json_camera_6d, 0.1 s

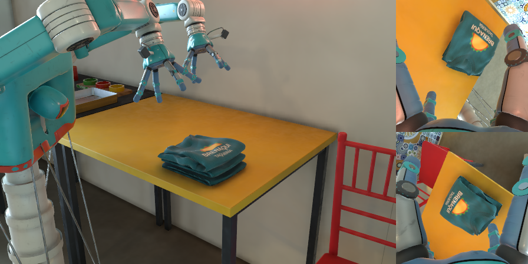R -73 -101 1023, 33 94 4, -47 14 87, 126, tips 0 -73 123, 95 0 110, 0 73 123, -96 0 109. L 28 -190 1259, 24 97 -9, 57 -21 -79, 126, tips 0 73 123, 96 0 108, 0 -73 123, -96 0 109. Base. Camera 534, -1 -93 -36
{"right": {"position": [-0.073, -0.101, 1.023], "rotation": [-0.814, 0.307, -0.492, -0.474, 0.135, 0.870], "gripper": 0.126, "thumb": [0.000, -0.073, 0.123], "index": [0.095, 0.000, 0.110], "middle": [0.000, 0.073, 0.123], "ring": [-0.096, 0.000, 0.109]}, "left": {"position": [0.028, -0.190, 1.259], "rotation": [0.787, -0.138, 0.602, 0.570, -0.214, -0.794], "gripper": 0.126, "thumb": [0.000, 0.073, 0.123], "index": [0.096, 0.000, 0.108], "middle": [0.000, -0.073, 0.123], "ring": [-0.096, 0.000, 0.109]}, "base": [0.000, 0.000, 0.000]}

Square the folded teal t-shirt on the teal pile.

{"done": true}
